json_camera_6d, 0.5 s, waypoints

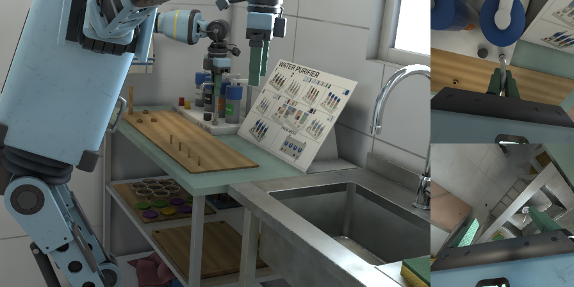R 85 -137 1149, -7 96 28, 19 -27 95, 110. L 1 -178 1989, -5 96 28, 45 28 -85, 11. Base. Camera 543, 6 -96 -28
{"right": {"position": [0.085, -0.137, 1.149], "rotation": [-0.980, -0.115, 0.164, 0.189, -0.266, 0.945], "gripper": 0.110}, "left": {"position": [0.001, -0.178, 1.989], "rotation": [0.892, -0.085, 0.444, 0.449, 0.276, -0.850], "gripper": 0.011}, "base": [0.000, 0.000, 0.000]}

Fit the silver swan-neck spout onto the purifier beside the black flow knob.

{"right": {"position": [0.085, -0.137, 1.149], "rotation": [-0.980, -0.115, 0.164, 0.189, -0.266, 0.945], "gripper": 0.110}, "left": {"position": [0.000, -0.166, 1.992], "rotation": [0.892, -0.085, 0.444, 0.449, 0.276, -0.850], "gripper": 0.000}, "base": [0.000, 0.000, 0.000]}
